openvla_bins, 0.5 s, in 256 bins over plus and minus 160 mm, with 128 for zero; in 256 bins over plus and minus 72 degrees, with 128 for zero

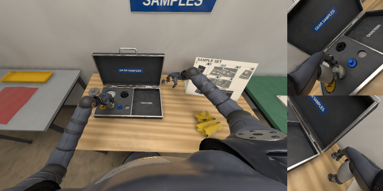R 218 -94 764, -2 55 83, -44 -75 49, 52, tips 15 13 124, 24 80 126, 7 80 125, -10 40 66, -21 39 60. L -240 61 694, 1 55 83, -22 82 -54, 12, tips 15 -33 124, 24 -59 124, 6 -61 125, -10 -43 56, -22 -42 51. Base. Head -13 54. Camera 682, 0 -58 -81

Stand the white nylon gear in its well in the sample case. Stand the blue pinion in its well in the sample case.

112 73 183 128 122 119 136 128 128 128 128 128 128 128 128 128 128 128 128 128 128 128 128 128 128 128 128 128 0 127 129 128 128 128 128 128 128 128 128 128 128 128 128 128 128 128 128 128 128
